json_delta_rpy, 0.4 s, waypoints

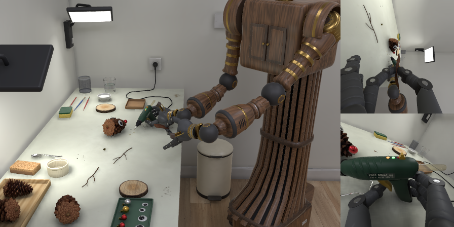R 438 -505 36, 17 -95 -27, -83 -29 47, 45, tips 0 -31 144, 23 27 145, 0 32 146, -23 35 147. L 640 -134 162, 4 -98 -22, -11 -22 97, 0, tips 0 8 144, 23 -86 142, 0 -6 147, -23 -86 142. Camera 1637 986 860, -62 -68 -39, -74 67 0

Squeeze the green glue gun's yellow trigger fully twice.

{"right": {"position": {"x": 0.8, "y": 0.3, "z": -1.5}, "rotation": {"roll": 0.4, "pitch": -0.7, "yaw": -0.5}, "grip": 0.42, "thumb": {"thumb_x": 0.0, "thumb_y": -4.0, "thumb_z": 0.4}, "index": {"index_x": 0.0, "index_y": 5.4, "index_z": 0.0}, "middle": {"middle_x": 0.0, "middle_y": 4.7, "middle_z": 0.0}, "ring": {"ring_x": 0.0, "ring_y": 4.7, "ring_z": 0.2}}, "left": {"position": {"x": 0.6, "y": 0.5, "z": -0.7}, "thumb": {"thumb_x": 0.0, "thumb_y": -5.4, "thumb_z": -2.6}, "index": {"index_x": 0.0, "index_y": 0.1, "index_z": 0.1}, "middle": {"middle_x": 0.0, "middle_y": 8.1, "middle_z": -4.0}, "ring": {"ring_x": 0.0, "ring_y": 0.1, "ring_z": 0.1}}}
